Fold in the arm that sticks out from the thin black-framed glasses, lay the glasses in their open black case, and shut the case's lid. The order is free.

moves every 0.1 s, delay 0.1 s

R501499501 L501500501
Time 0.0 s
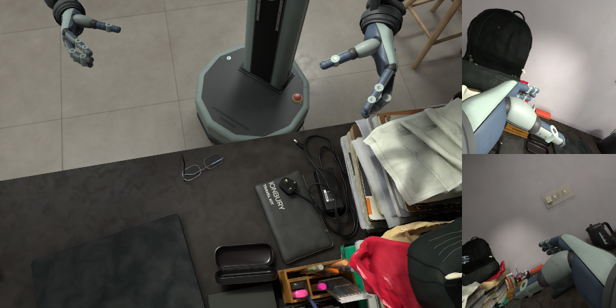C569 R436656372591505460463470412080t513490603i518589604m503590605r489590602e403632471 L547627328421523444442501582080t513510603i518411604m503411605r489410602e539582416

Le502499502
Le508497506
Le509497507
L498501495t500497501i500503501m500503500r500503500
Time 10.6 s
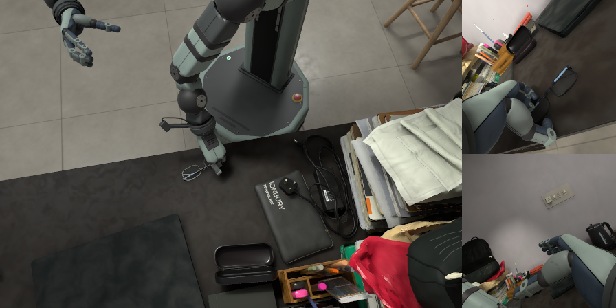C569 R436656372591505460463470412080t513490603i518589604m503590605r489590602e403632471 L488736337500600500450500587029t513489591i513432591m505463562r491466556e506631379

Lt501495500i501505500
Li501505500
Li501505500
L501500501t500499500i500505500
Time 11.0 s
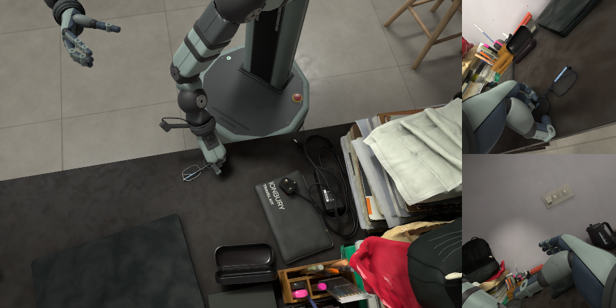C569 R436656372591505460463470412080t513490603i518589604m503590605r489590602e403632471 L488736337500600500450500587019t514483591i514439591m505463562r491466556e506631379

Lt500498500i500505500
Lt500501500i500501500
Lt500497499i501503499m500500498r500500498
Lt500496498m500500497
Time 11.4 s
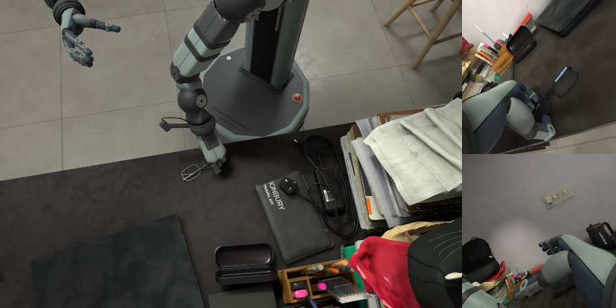C569 R436656372591505460463470412080t513490603i518589604m503590605r489590602e403632471 L488736337500600500450500587019t514484591i514442592m505463562r491466556e506631379

Lt500497499r500500497
Lt500495499i500506499m500500497
Lr500500498
Lt500495498m500500497r500500498
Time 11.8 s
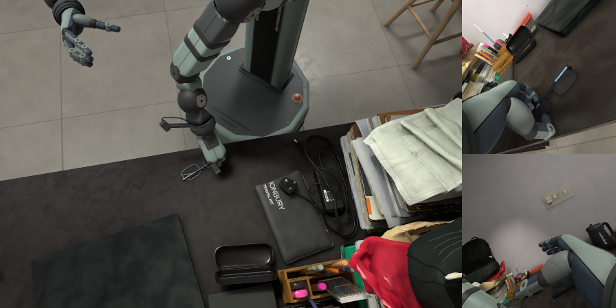C569 R436656372591505460463470412080t513490603i518589604m503590605r489590602e403632471 L488736337500600500450500587018t514483591i514441591m505463559r491466553e506631379

hold
L502495500i501507498m500500497r500500498
L502488499
L502477497500501500500m500500498r500499498
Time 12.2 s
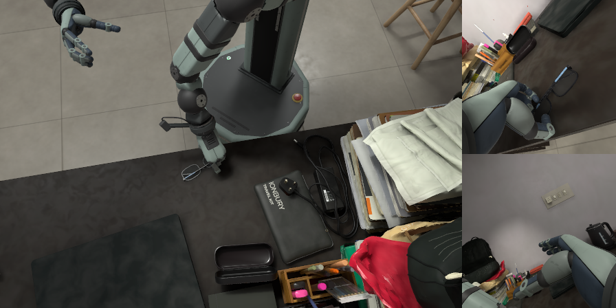C569 R436656372591505460463470412080t513490603i518589604m503590605r489590602e403632471 L488736337500600500450500587018t514482591i514441592m505463556r491466551e506631379

L504469495500502500500
L507464488500505499500m500499498r500499498
L512464479501507499500t500497499i501505498m500499499r500499499
L517474467501510498500m500500501
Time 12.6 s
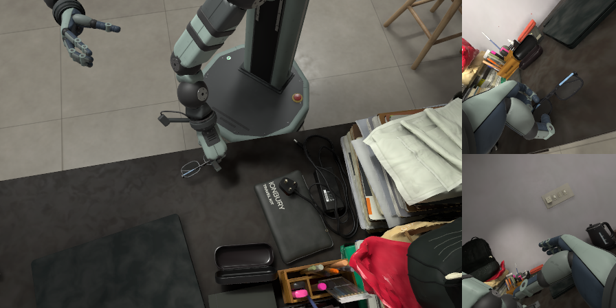C569 R436656372591505460463470412080t513490603i518589604m503590605r489590602e403632471 L489722334501600500455500589017t514482591i514442592m505463553r491465548e512619379

L522487456501512498500
L524496450501513498500
L525499449501513498500t501495498i501506498r500500501
L525499450501513498500t501495499i501505499
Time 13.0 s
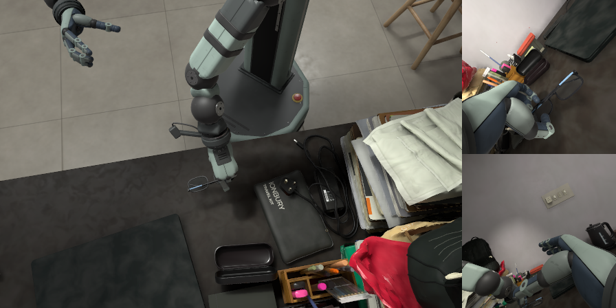C569 R436656372591505460463471412080t513490603i518589604m503590605r489590602e403632471 L498717315504600502470499596013t514480590i515446590m505463555r491464548e521618372

L525499451501513498500t501495499m500500499r500500499
L521499460501510499500t500500501i499500502m500501508r500502507
L512499479500506500500t500498501i500502502
Lt500497501i500503502
